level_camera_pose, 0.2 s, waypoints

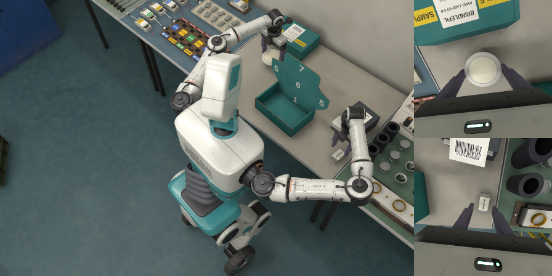R 437 1489 802, 0 100 -1, 65 0 -76, 55. L 198 1500 1349, 1 100 1, 64 0 -77, 107. Base. Camera 1556, -8 86 51, 100 9 0
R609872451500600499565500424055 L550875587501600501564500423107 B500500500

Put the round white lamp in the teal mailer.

L542867581501600500564500423101
